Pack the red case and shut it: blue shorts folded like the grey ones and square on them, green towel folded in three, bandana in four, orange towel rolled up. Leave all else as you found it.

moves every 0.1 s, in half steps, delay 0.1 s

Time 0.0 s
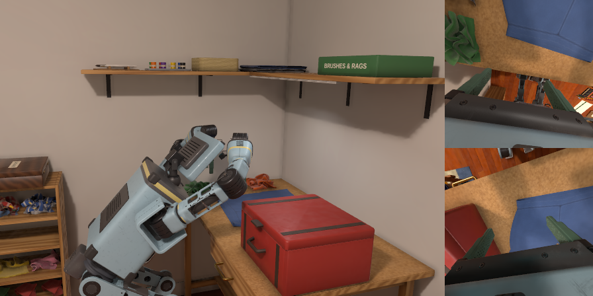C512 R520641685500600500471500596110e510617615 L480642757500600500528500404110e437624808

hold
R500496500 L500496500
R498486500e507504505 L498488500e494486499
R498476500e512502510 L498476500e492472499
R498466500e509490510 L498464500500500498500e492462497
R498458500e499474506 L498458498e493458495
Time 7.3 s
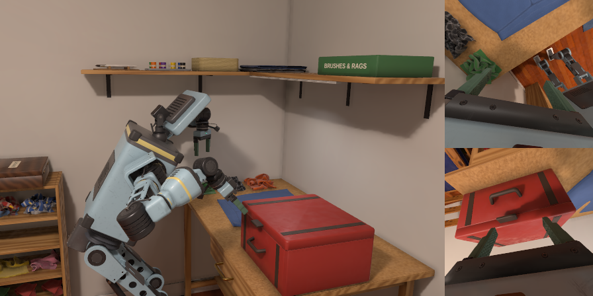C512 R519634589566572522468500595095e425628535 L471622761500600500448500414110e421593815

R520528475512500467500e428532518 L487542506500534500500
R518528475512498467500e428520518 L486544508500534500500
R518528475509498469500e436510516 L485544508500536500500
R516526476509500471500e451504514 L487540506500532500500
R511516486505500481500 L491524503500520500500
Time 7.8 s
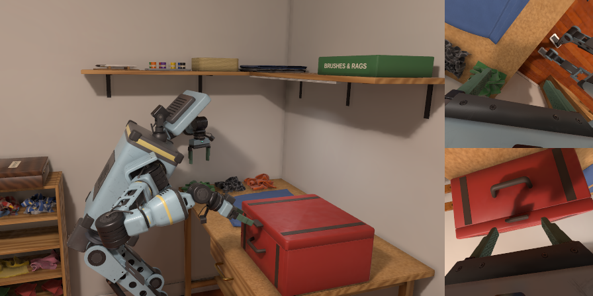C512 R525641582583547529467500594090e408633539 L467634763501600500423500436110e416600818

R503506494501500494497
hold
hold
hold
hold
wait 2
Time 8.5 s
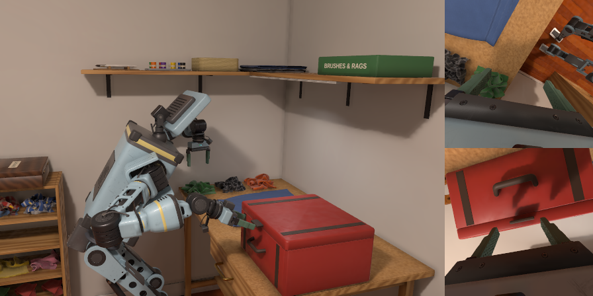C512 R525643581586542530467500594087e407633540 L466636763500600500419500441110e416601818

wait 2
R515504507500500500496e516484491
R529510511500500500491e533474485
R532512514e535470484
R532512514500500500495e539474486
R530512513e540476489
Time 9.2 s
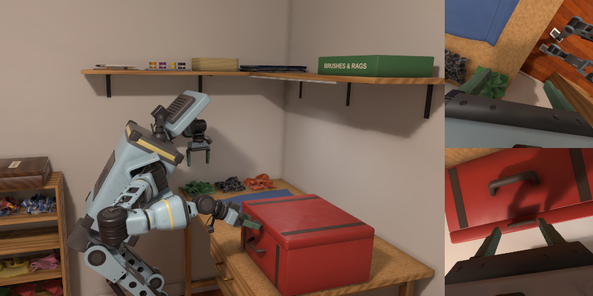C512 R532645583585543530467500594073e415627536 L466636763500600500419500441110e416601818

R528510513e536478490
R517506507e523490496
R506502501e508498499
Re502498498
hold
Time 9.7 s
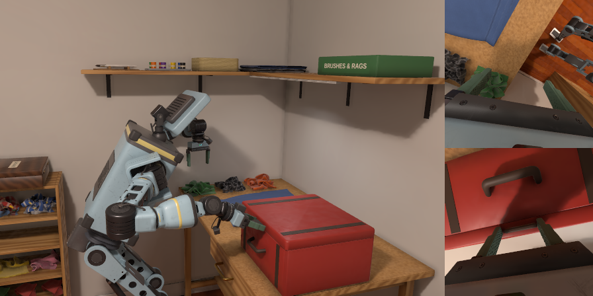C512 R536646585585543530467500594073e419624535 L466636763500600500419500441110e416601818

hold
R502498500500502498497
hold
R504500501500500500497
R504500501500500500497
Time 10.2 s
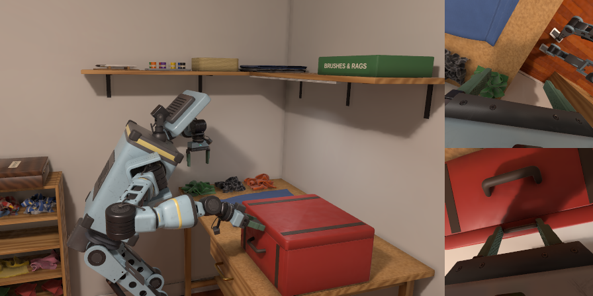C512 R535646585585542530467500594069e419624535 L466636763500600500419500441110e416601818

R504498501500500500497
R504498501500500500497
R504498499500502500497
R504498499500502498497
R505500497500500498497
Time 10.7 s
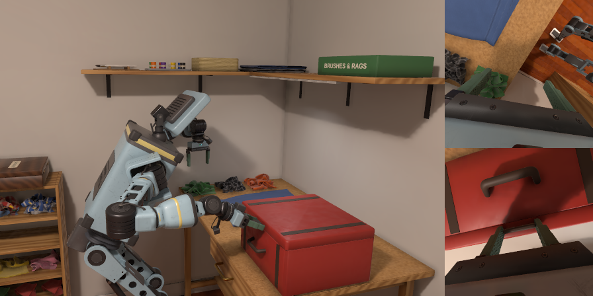C512 R535646586585542530467500594062e419624535 L466636763500600500419500441110e416601818

R505500497500500500497
hold
R505500495500502500497 L502500500
hold
R505500495500502500497
R505500495500502500497
R505500495500502500497
R505500495500502500497
R505500495500502500497
R505500495500502500497
R505498495500502500497
R504490499500502500497
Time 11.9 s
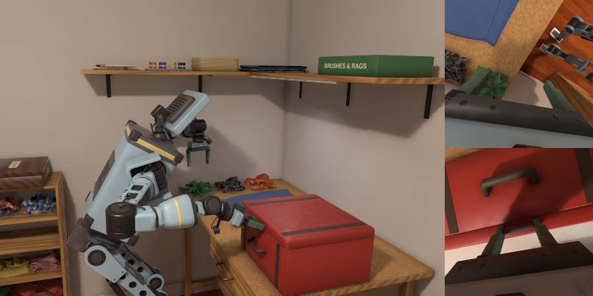C512 R535646586585542531466500594060e419624535 L466636763500600500419500441110e416601818

R504480503500502500497
R504470503
R506462503500500498497
R508450503500500500497e516498499
R511442506500502500497
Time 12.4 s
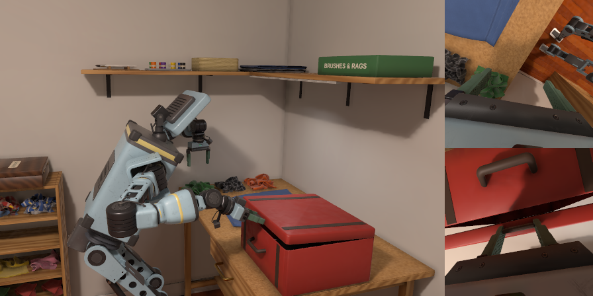C512 R536638586585543530467500594060e421623535 L466636763500600500419500441110e416601818

R515434507
R517428509
R521426510500498500500
R524426512e555492499
R528428513500500500500
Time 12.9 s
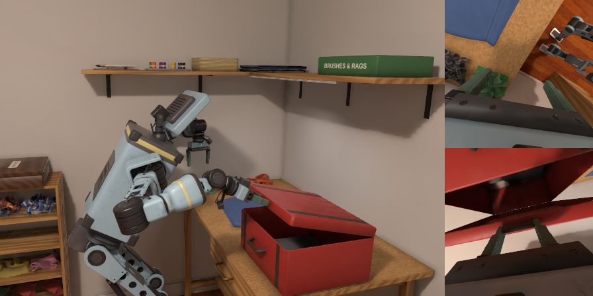C512 R540619587585544529467500594060e431620534 L466636763500600500419500441110e416601818

R530430515
R534432516
R538432517500498500500
R539434519500498502500
R541440519
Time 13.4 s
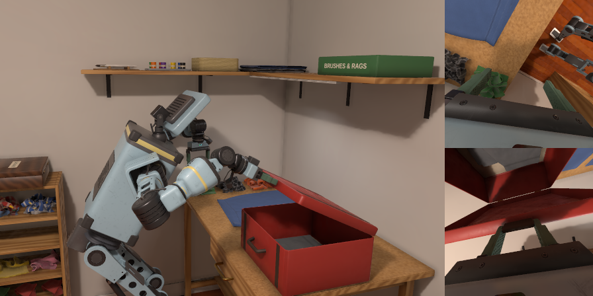C512 R548601590584546529467501594060e448614535 L466636763500600500419500441110e416601818

R545440520502500500500
R547444522
R547450522502500500500
R543456522502500500497
R541464519
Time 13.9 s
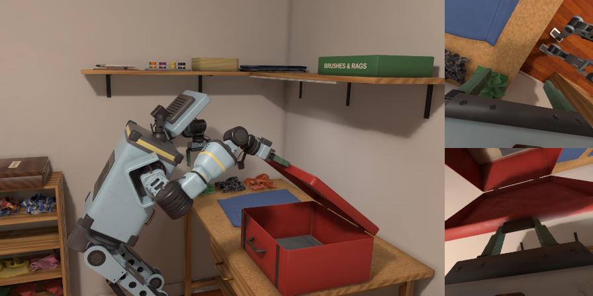C512 R559586594584547529467501594060e464606541 L466636763500600500419500441110e416601818

R535472518502500500497
R522486514
R510498510502500500497
hold
hold
hold
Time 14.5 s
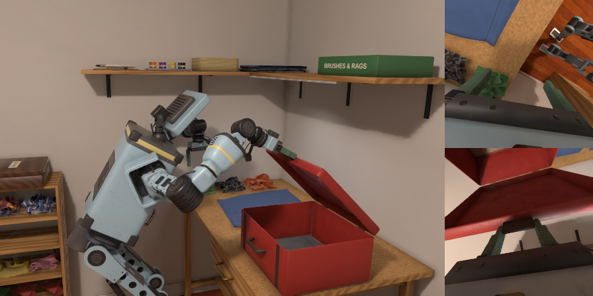C512 R564581595584547529467501594060e470604544 L466636763500600500419500441110e416601818

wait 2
R501504508 B501500500
R499504508 B502499500
R496504510 B503498500
R494504511 B503498500
R494504511 B504497500
R490504512 B506496500
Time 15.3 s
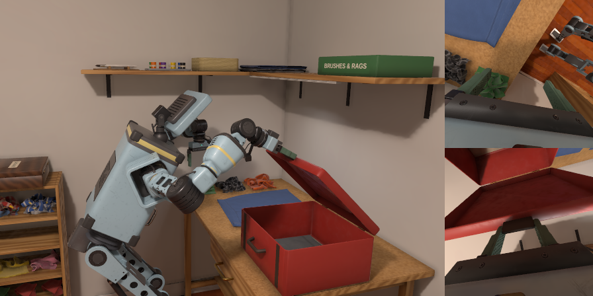C512 R564581595584547529467501594060e470604543 L468636763500600500419500441110e418601818

R488504512 B507496500
R488504512 B507496500
R486504512 B508496500
R484504513 B509495500
R481504515 B509494500
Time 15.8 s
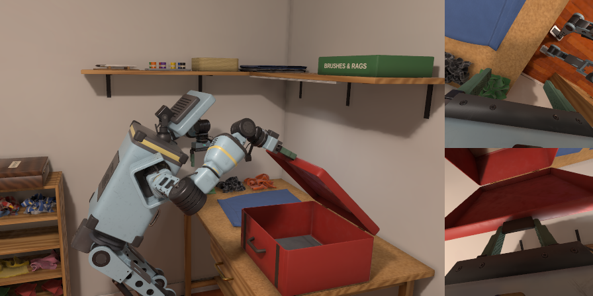C512 R564581595584547529467501595060e473605541 L472636761500600500419500441110e422601816

R479504515 B510494500
R479504515 B511494500
R477502514 B511493500
R475504516 B512492500
R473504516 B512492500
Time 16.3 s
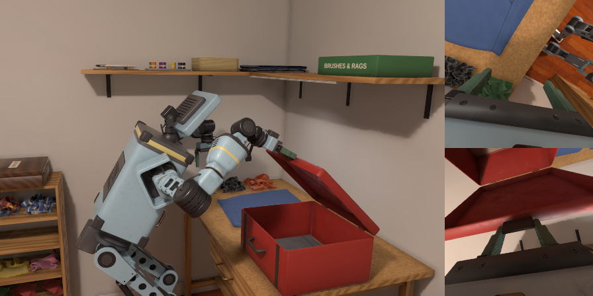C512 R563582595584547528468501595060e477606537 L479636760500600500419500441110e429601814

R473502516 B513492500
R473502516 B513492500
R473502516 B513492500
R469504515 B514492501
R469504515 B515492501
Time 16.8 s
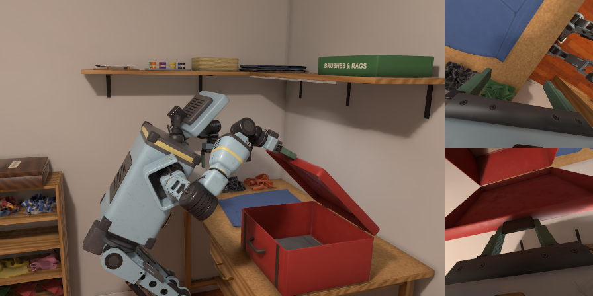C512 R564581595584547528468501595060e483607534 L487636757500600500419500441110e437601812

R471504517 B514492500
R470504519 B514491500
R468504519 B514491500
R469504517 B515491500
R469504517 B515491500
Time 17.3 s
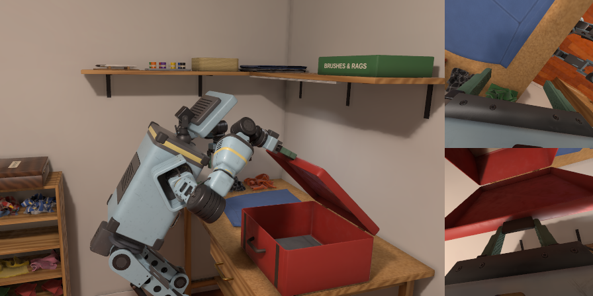C512 R563581595584547528468501595060e489607530 L496636755500600500419500441110e446601810

R471504517 B514492500
R471504515 B514492500
R471504517 B514492500
R471504517 B513492500
R473504516 B513492500
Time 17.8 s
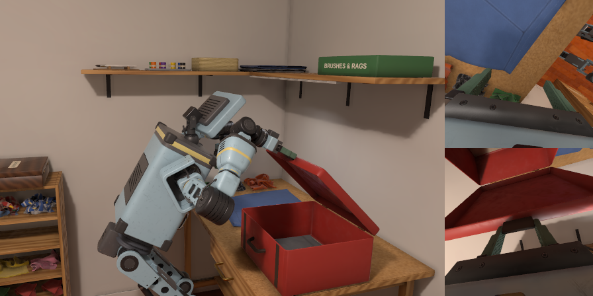C512 R564581595584547528468500595060e496608527 L505636753500600500419500441110e455601808

R473504516 B513492500
R475504516 B512492500
R475504514 B511493500
R475504514 B511494500
R477504514 B511494500
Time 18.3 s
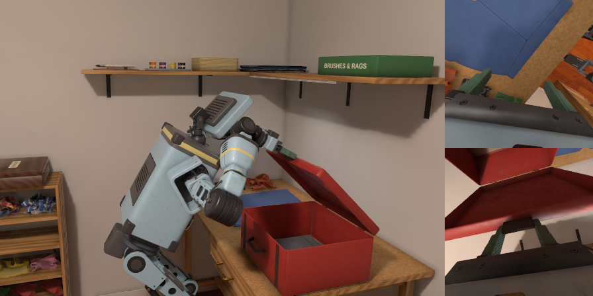C512 R563582595584547528468500595060e502608525 L513636751500600500419500441110e463601806

R479504515 B510494500
R482504513 B509494500
R484504513 B508495500
R486504512 B508495500
R486504512 B507496500
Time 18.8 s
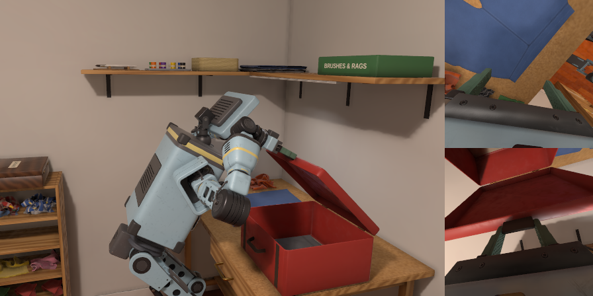C512 R564581595584547528468500595060e508607523 L518636749500600500419500441110e468601804

R490504510 B506496500
R492504511 B505497500
R492504509 B504497500
R494504509 B504498500
R497504508
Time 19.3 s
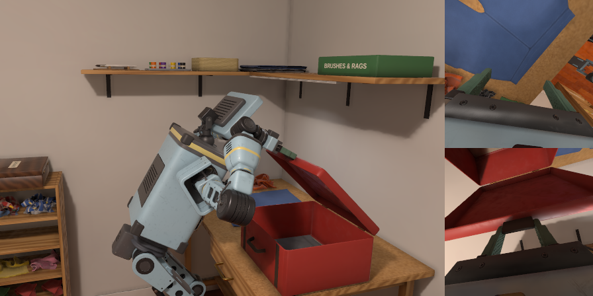C512 R564581595584547528468500595060e511607523 L521636748500600500419500441110e471601803

B501499500
R501504508
hold
hold
hold
R517488507500500500500
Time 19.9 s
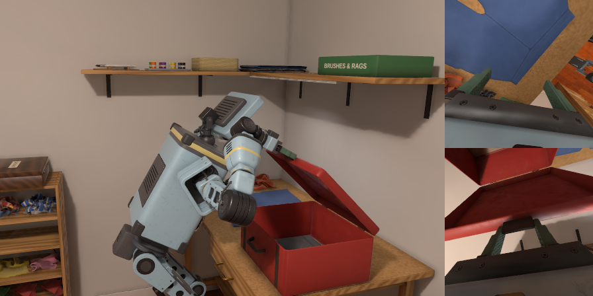C512 R563582595584547528468500595060e511607522 L522636748500600500419500441110e472601803

R536474514
R550462519
R557458522
R563460523
R565462523502500498500
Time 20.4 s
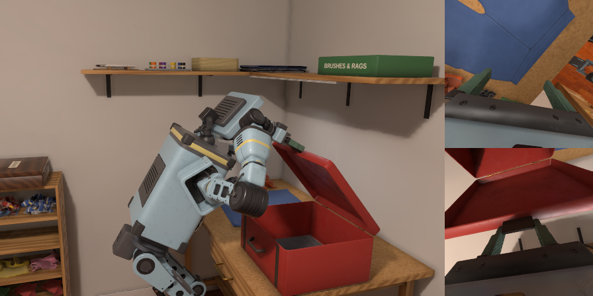C512 R574572599583547529467501594060e525599529 L522636748500600500419500441110e472601803

R567464526
R567468526
R569472526e534478528
R569474526502500498500e530480527
R570478528
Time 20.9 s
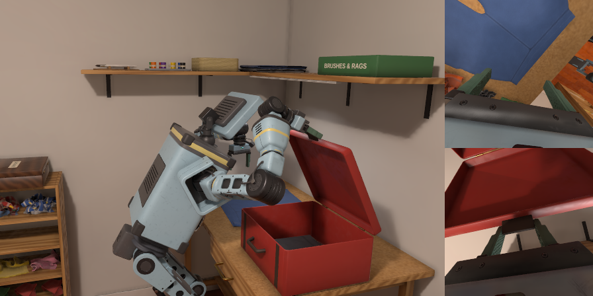C512 R592562605584547528468501595060e537592538 L522636748500600500419500441110e472601803

R570480528
R572484529
R574486529502498498500
R572490529
R572494530
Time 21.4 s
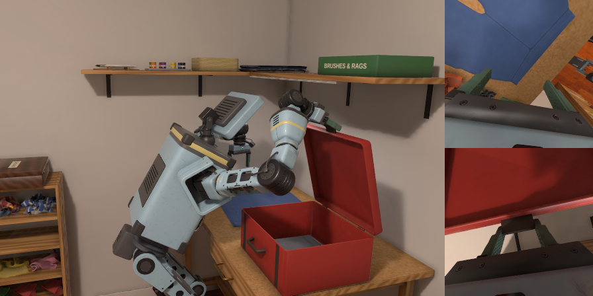C512 R611556611584546528468501595060e546588549 L522636748500600500419500441110e472601803

R572498530
R572500530
R568504530
R560506526
R553508525
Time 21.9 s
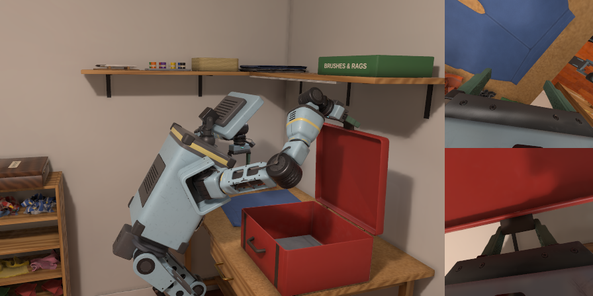C512 R630555618584545529467501595060e553586560 L522636748500600500419500441110e472601803

R543508522502500498500
R524508516
R507506509
R501506508502498502500
hold
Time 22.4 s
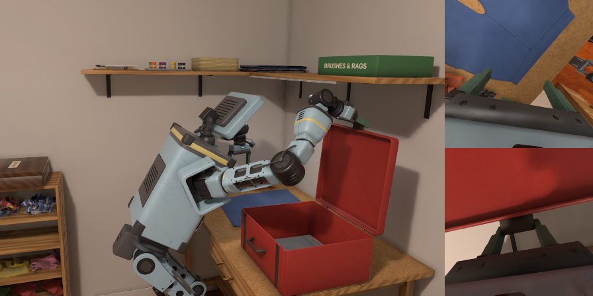C512 R637555620585544528468501595060e555586563 L522636748500600500419500441110e472601803

hold
R509506510
R518508513
R524510516
R524510516
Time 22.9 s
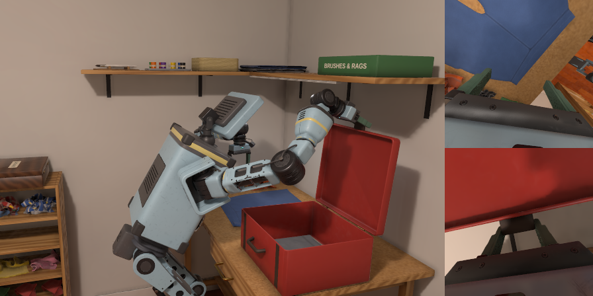C512 R640556621585544529468501595060e557585566 L522636748500600500419500441110e472601803

R522510516
R520510516
R512508512
hold
hold
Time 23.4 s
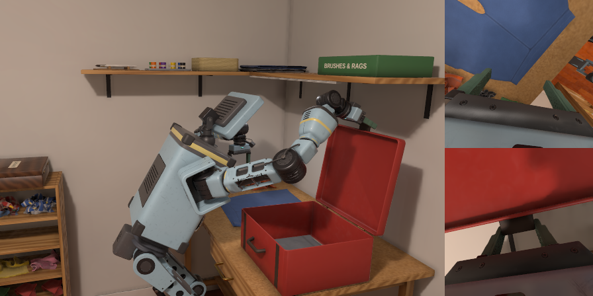C512 R645557623585544529468501595060e558585569 L522636748500600500419500441110e472601803

hold
R510508512
R524512516
R530512517
R528512517502500500500
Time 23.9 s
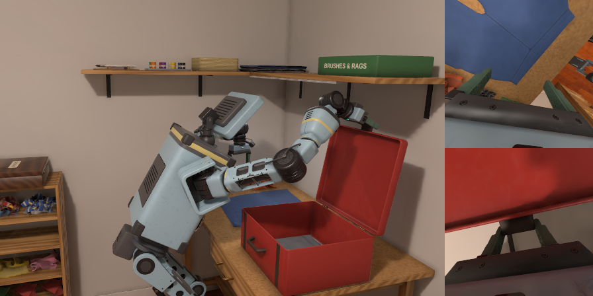C512 R649558624585545529467501594060e559585572 L522636748500600500419500441110e472601803

R518510513
hold
R503508507
hold
R505508507
R514512511
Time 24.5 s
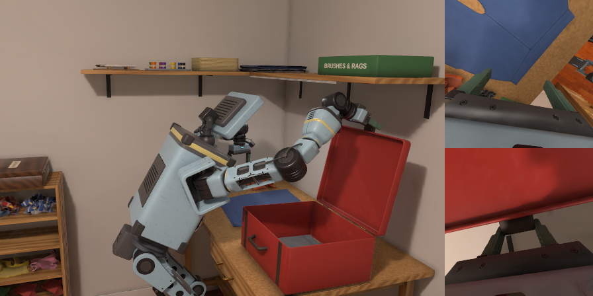C512 R651558625585544529467501594060e560585573 L522636748500600500419500441110e472601803

R526516515
R532518518
R530518517
R518516513
R509512510
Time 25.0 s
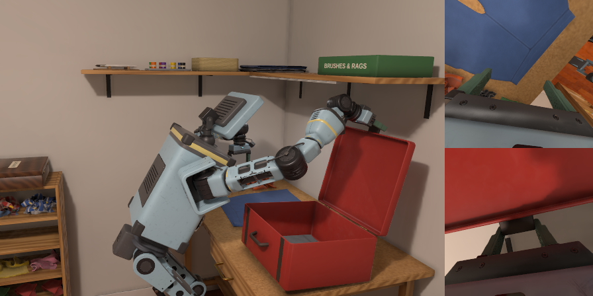C512 R657560627585544529467501594060e561585578 L522636748500600500419500441110e472601803

hold
hold
R497508506
R489506502
R486506502
R487506502
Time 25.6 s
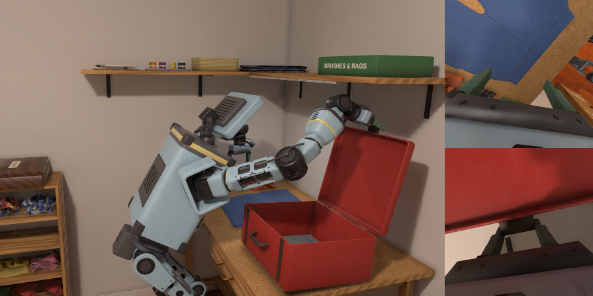C512 R655559626585543529467501594060e561585576 L522636748500600500419500441110e472601803

R487506502
R487506502
R487504502
R487504502
R487504502
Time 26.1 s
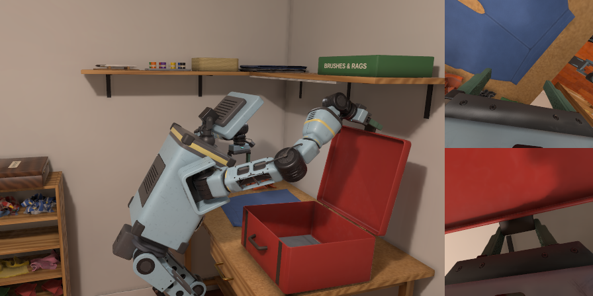C512 R651558625585543529467501594060e560585573 L522636748500600500419500441110e472601803

R487504502
R493504503
hold
hold
R501506506500500502490
R499506506500500502510
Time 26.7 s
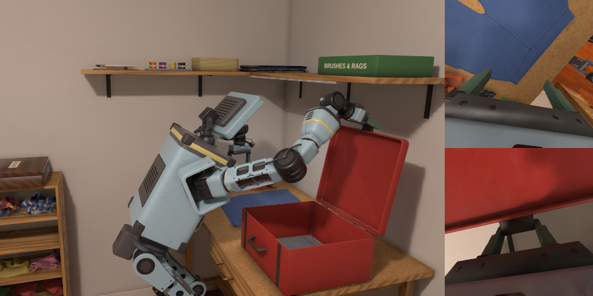C512 R649557624585544529467500594060e559585571 L522636748500600500419500441110e472601803

R497506506
R498502502500500500527
hold
R493500495500500502518
R467500488499500506500
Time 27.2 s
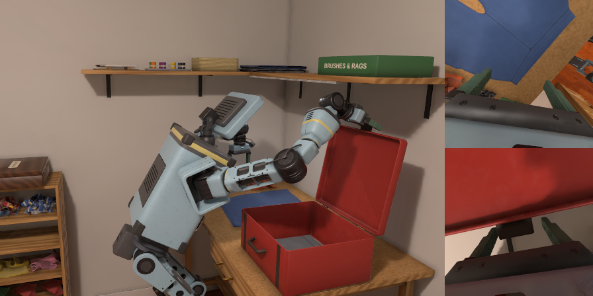C512 R648558625585544530467500594101e559586571 L522636748500600500419500441110e472601803

R441498480498500510508
R427496473496500511500
R427502475493500515500
R430526480492500523500
R434550481491500531500
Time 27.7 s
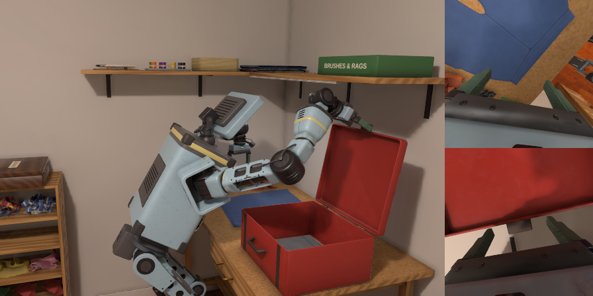C512 R631559619579554527467500594110e554585562 L522636748500600500419500441110e472601803

R434562481488500533500e486502475
R432562480488500534500
R432560480488500534500
R432560482488498534500
R432560482488498534500e489506482
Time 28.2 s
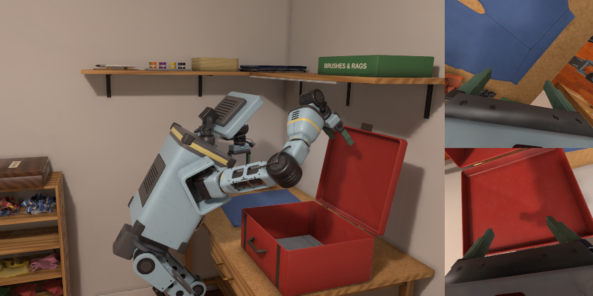C512 R613575614560578520467500595110e551587556 L522636748500600500419500441110e472601803

R432560480488500534500e482500477
R430560480488500536500e483500479
R432558480488500534500e483502479
R446566485490500533500e485506479
R458574487491500531500
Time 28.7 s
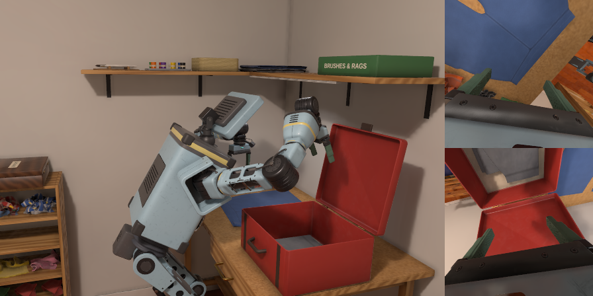C512 R595591608533594511467501594110e546588549 L522636748500600500419500441110e472601803

R463576490491500531500
R465578490489500531500e492514486
R465576490489500529500e490510486
R467566490491500527500
R479542492495500517500
